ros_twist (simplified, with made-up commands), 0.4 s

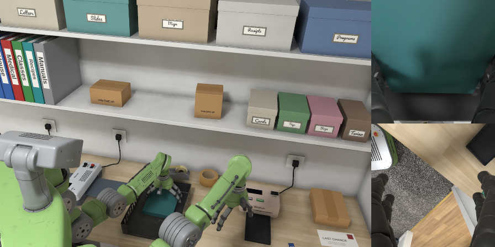R 661 -50 243, 2 2 -100, 100 -8 2, 126, tips 18 -74 147, 18 74 147, -18 74 147, -18 -74 147. L 616 400 17, 11 11 -99, -71 71 0, 126, tips 18 84 141, 18 -85 141, -18 -83 142, -18 83 142. Camera 11 -675 1151, 48 72 -49, 84 -54 3

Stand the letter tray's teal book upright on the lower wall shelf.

right_twist: {linear: {x: 0.001, y: 0.001, z: 0.000}, angular: {x: 0.00, y: 0.00, z: 0.00}}
right_gripper: {position: 0.126}
right_thumb: {thumb_x: 0.000, thumb_y: 0.000, thumb_z: 0.000}
right_index: {index_x: 0.000, index_y: 0.000, index_z: 0.000}
right_middle: {middle_x: 0.000, middle_y: 0.000, middle_z: 0.000}
right_ring: {ring_x: 0.000, ring_y: 0.000, ring_z: 0.000}
left_twist: {linear: {x: -0.004, y: -0.003, z: 0.047}, angular: {x: 0.04, y: -0.03, z: 0.00}}
left_gripper: {position: 0.126}
left_thumb: {thumb_x: 0.000, thumb_y: -0.050, thumb_z: 0.013}
left_index: {index_x: 0.000, index_y: 0.069, index_z: 0.011}
left_middle: {middle_x: 0.000, middle_y: 0.070, middle_z: 0.012}
left_ring: {ring_x: 0.000, ring_y: -0.075, ring_z: 0.011}
